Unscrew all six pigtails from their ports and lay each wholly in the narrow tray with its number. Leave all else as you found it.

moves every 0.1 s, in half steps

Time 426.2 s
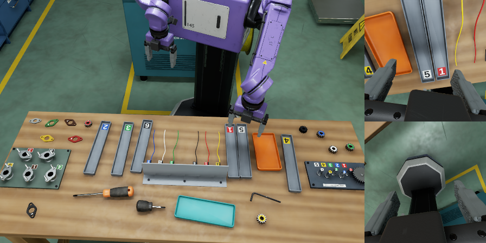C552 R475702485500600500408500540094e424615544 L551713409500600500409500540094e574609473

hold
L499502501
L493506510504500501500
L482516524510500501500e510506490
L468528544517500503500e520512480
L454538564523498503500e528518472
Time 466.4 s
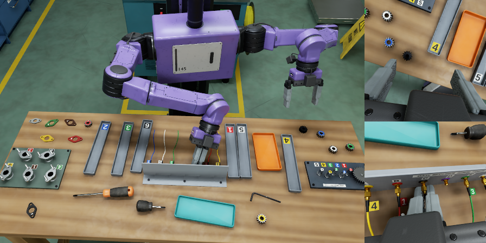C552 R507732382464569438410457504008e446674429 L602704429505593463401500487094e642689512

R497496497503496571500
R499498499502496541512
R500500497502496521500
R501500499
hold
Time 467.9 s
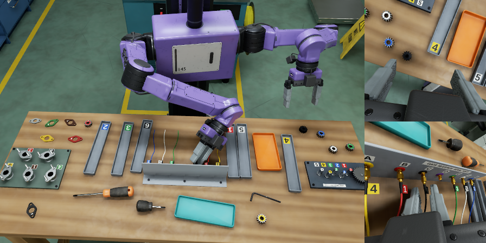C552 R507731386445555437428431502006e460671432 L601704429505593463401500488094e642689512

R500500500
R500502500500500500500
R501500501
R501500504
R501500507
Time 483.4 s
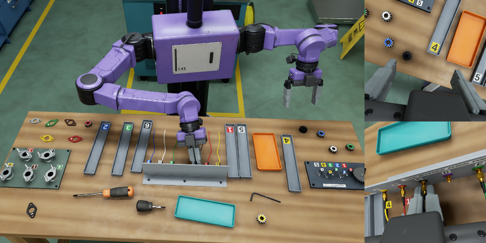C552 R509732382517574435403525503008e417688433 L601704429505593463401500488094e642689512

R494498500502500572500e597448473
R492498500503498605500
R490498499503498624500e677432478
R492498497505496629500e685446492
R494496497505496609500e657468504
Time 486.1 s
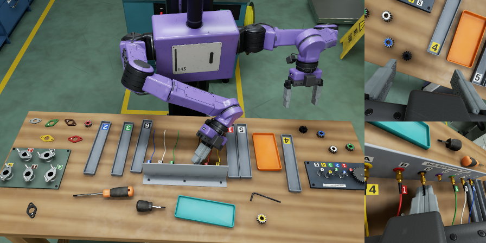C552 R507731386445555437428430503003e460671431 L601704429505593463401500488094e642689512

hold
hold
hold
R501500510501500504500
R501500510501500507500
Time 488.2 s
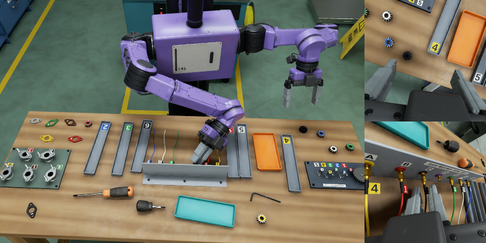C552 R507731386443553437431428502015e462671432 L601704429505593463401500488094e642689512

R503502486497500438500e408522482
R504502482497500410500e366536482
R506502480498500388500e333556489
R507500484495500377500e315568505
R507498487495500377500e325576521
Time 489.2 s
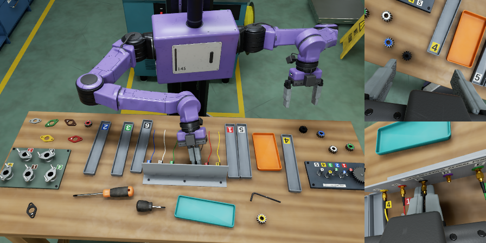C552 R509732382517574435403525503008e417688433 L601704429505593463401500488094e642689512

R497500500502500533500
R494500500502500572500e595450473
R493498499503500605500
R490498499503498624500e678434477
R492498497505496626500e682446492
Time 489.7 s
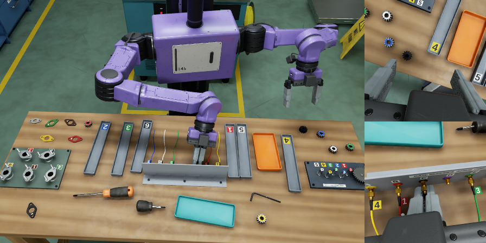C552 R508732382477574437404472503008e435679429 L601704429505593463401500488094e642689512

R492496497505498609500e660464504
R494498497503500585500e626478509
R497498497502500555500
R497500497500500531512
R500500497501498516500 L500500500
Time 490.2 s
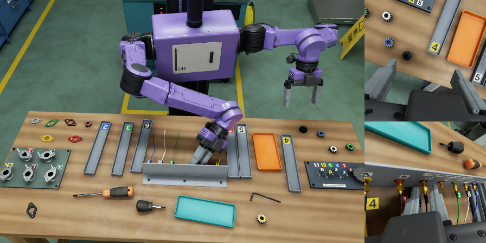C552 R507731382445556438427432503020e458674430 L601704429505593463401500488094e642689512

hold
hold
hold
R499500501 L497500500
R499500504 L499500499
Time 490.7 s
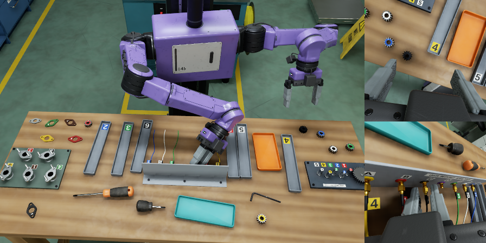C552 R507731382445555438428430502020e459674430 L601704429505593463401500488094e642689512

R500500514
R500500523
R500500525
R500500520
hold
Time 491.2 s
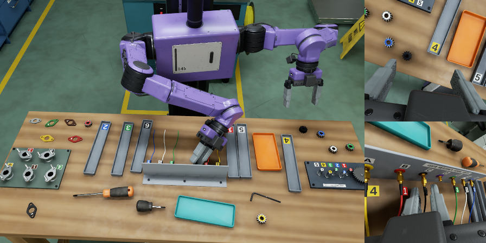C552 R507731385445555437428430502020e459672431 L601704429505593463401500488094e642689512

R500500506500500500480
hold
hold
hold
hold
R501498504e499504499
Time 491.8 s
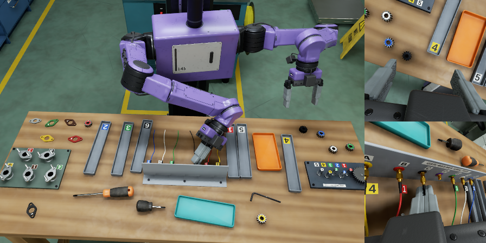C552 R507731386445555438428430502003e459671431 L601704429505593463401500488094e642689512

R501498507
hold
hold
R500500503
hold
hold
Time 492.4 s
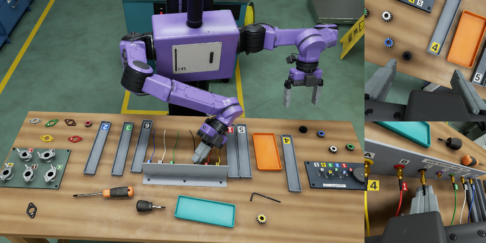C552 R507731387445555437428430502003e459672431 L601704429505593463401500488094e642689512

R500490506500502497500
R501478510501502493500
R501452513507504484500
R500428514513506476500e460464509
R493406513517510466500e441458512
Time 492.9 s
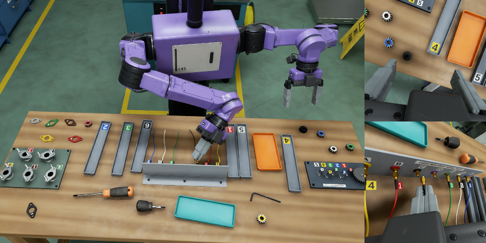C552 R507726388448560440424435501003e456668432 L601704429505593463401500488094e642689512

R479398510520512460500e422460513
R448406507522512457500e393468515
R415422506522512457500e363482519
R385446505520510460500e345502523
R367468503517510466500e337522530
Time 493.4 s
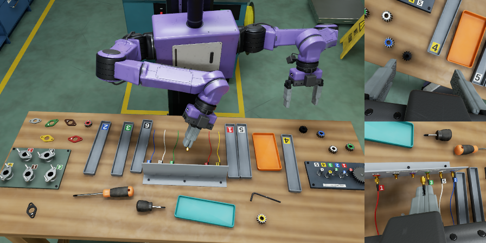C552 R497709390463580453409458500003e435663435 L601704429504593463401500488094e642689512

R357486502515508470500e339536540
R353500501514508474500e346546550
R352512502514508474500e356554560
R354524502514508477500e367562566
R374536502511506480500e390564563
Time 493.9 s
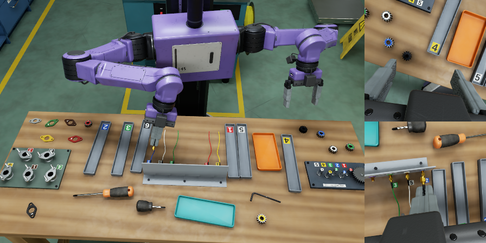C552 R470708390477590462403476501003e406671444 L601704429505593463401500488094e642689512

R400544502508504486500
R435544500506502491500
R465536502
R484524501
R494514500
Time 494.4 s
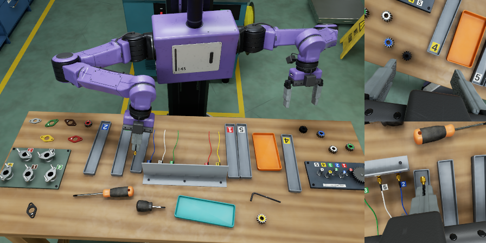C552 R457716390483593466402482502003e395679451 L601704429505593463401500488094e642689512

hold
hold
hold
hold
R500510503
R500522506
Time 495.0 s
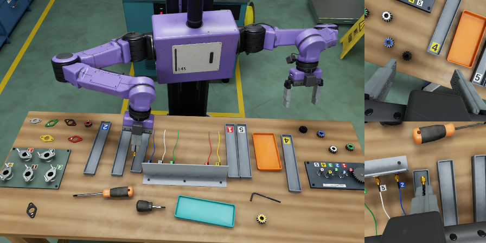C552 R456717390483593466402482502003e395680451 L601704429505593463401500488094e642689512

R499542507500502500500
R500556506
R499568504500500500500
R500570503500496500500e493532501
R500568500500494500500e493534501
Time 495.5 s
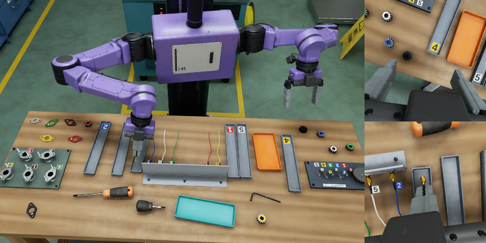C552 R456727391483593466402482502003e393683452 L601704429505593463401500488094e642689512

R500560500500494500500e493532501
R500546500499494499500
R500532500
R500520500
R500510500500498500510
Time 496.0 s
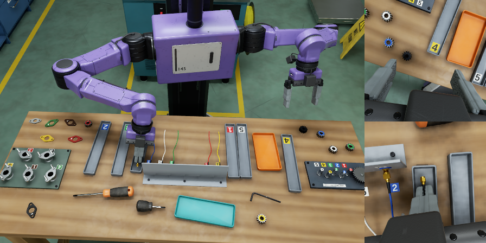C552 R456736391484592465402483499003e392688452 L601704429505593463401500488094e642689512

R500504500500498500506
hold
R500500500500500500497
hold
R500500500500500500506
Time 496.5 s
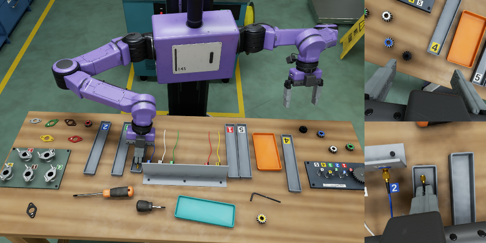C552 R456736391484592465402483498003e392688452 L601704429505593463401500488094e642689512

hold
hold
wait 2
R500486500
R499466501
R500430506496502499500
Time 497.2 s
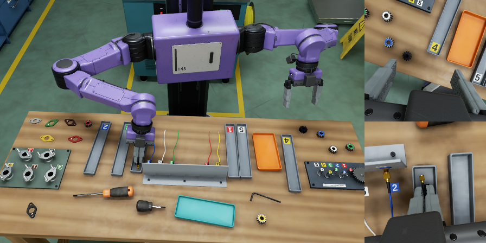C552 R456735391485592465402483498007e392687452 L601704429505593463401500488094e642689512

R506400508490502496500
R534394508480502489500e501470504
R566406504472502486509e516474487
R602436497466502483500
R623464487465502485500
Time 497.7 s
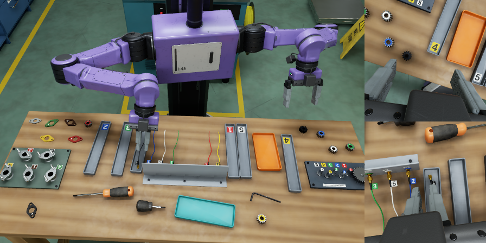C552 R464717392490588454401489501016e394682451 L601704429505593463401500488094e642689512

R636492480466502483500
R633514474467502485500e576498435 L500500500
R607542466474500486500e563520445
R573564460482500490500e549538456
R539576460
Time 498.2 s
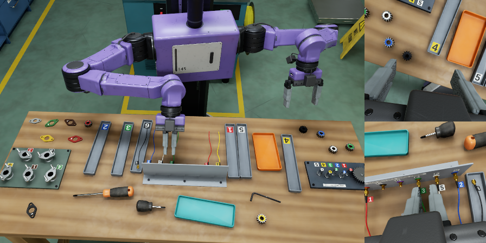C552 R486720387496578438400498504016e407681440 L601704429505593463401500488094e642689512

R517574469
R504560479
R501544487499498499500
hold
R500514497
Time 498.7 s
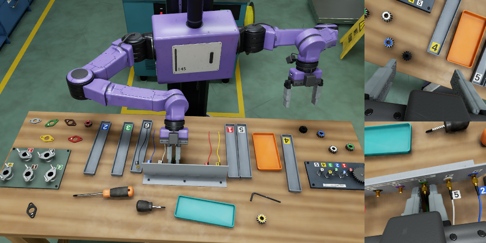C552 R488731382497577436400500504016e408687438 L601704429505593463401500488094e642689512

hold
hold
hold
hold
hold
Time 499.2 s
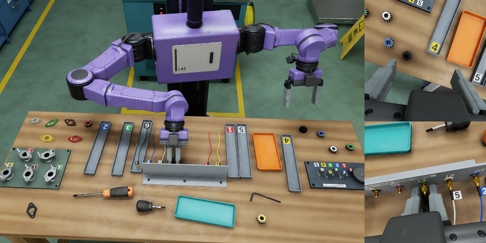C552 R489732382498577436400500503016e408687438 L601704429505593463401500488094e642689512

R500500500500500500484
hold
hold
hold
R499498499500500508500
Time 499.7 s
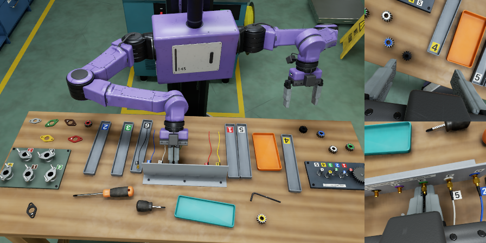C552 R488732382498577436400500503008e408687438 L601704429505593463401500488094e642689512

R497498500502500535500
R494496500503500568500e588460460
R493496501503500607500
R492494500505498632500e679434453
R494494500505496632500
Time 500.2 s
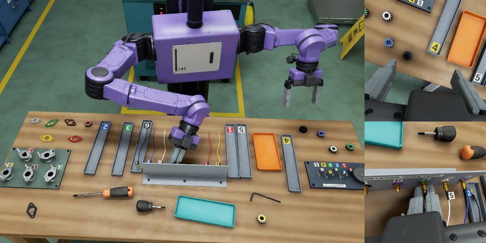C552 R487732382456565438416447504008e427679431 L601704429505593463401500487094e642689512

R496494499505494612500e670434494
R499494499505494581500e632442509
R500496497503496548510
R503498497501498513507
R506500497500498475500
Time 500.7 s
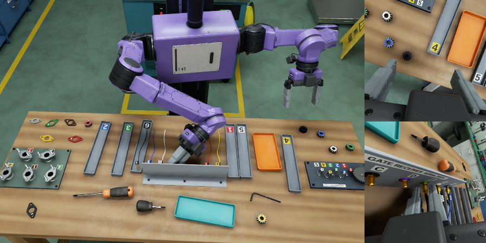C552 R487731382434542438445416502015e450669431 L601704429505593463401500488094e642689512

R506502500498500428500
R506502500497500390500e336530509 L499498501
R508502500495500360500
R507500499492500343500e270582556
R507496499492500335500
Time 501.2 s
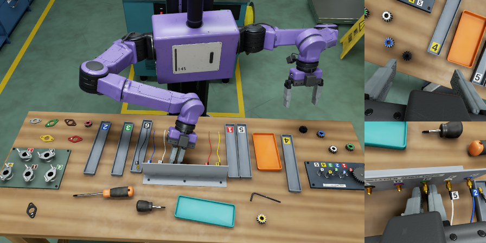C552 R488732382481576437402479503015e422675434 L601704429505593463401500488094e642689512

R508492497491500333500
R508490497491500336500e318612635 Le501500501
R508488500491500347500
R504490501492498377500 L500500500
R503492503495498411500
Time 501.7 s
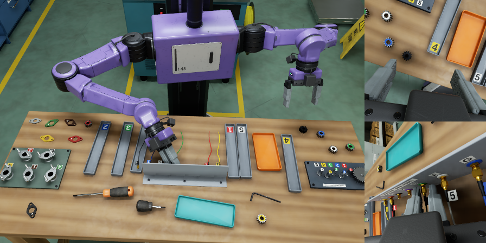C552 R490731381547558434424565504015e389694455 L601703429505593463401500488094e642689512

R501496504496498445500
R503498503498498476485
R499500501500498511500
R496502501503500548500
R493504501505500592500
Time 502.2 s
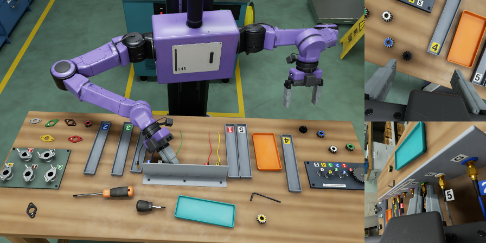C552 R490731382553553434431572503008e387696459 L601704429505593463401500488094e642689512

R490504501506500627500e597430391
R490504501505498651500e642410371
R490502501506494661500e678400375
R490502501506494667500e710396393
R490500499508494665500e729406420
